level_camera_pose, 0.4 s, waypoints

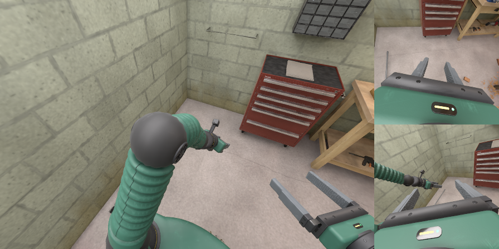R 284 402 164, -25 32 92, 97 12 22, 110. L 179 634 460, 53 71 47, 67 0 -75, 50. Base. Camera 969, 0 74 67, 100 0 0
R571600291475532592597512522110 L545658365553571547567500425050 B500500500

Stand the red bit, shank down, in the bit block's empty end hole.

R572601291 L545659365552571547567500425050 B543489496
